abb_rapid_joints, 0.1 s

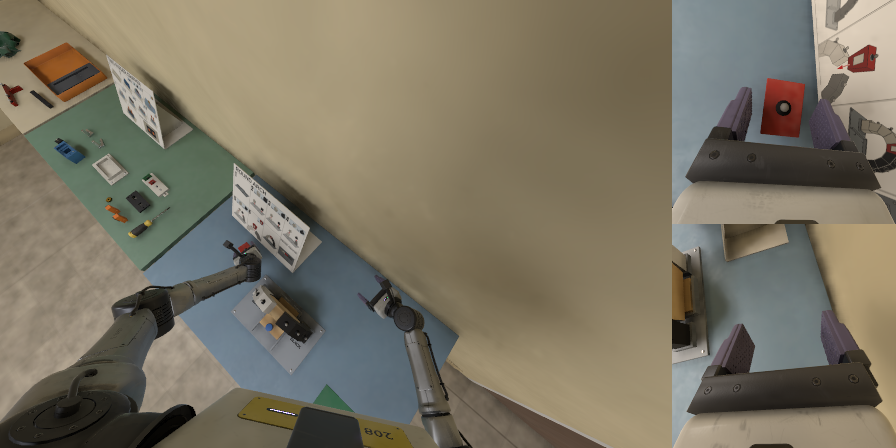R joints -19 10 -14 95 58 -39 110, 324 -98 960, 48 66 -58, 81 -59 0, 80. L joints 16 39 -69 65 -17 -57 -54, 398 435 869, 49 54 -68, 74 -67 -1, 69. Torso joints 679. Base. Head 10 68. Camera 216 10 1803, 37 7 -93, 17 -98 0
T_ROB_R: MoveAbsJ [-19.3,10.2,-14.5,95.4,57.8,-39.2,109.9], vmax, fine, tool0;
T_ROB_R: g_MoveTo 79.7;
T_ROB_L: MoveAbsJ [16.1,38.6,-69.5,65.3,-16.5,-56.7,-54.1], vmax, fine, tool0;
T_ROB_L: g_MoveTo 69.3;
Set_torso [679.3];
Set_base [0.0,0.0,0.0];
Set_head [10.0,68.0];

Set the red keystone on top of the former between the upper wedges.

T_ROB_R: MoveAbsJ [-19.3,10.2,-14.5,95.4,57.9,-39.2,109.9], vmax, fine, tool0;
T_ROB_L: MoveAbsJ [17.0,35.6,-69.6,57.8,-17.8,-52.4,-52.7], vmax, fine, tool0;
T_ROB_L: g_MoveTo 64.6;
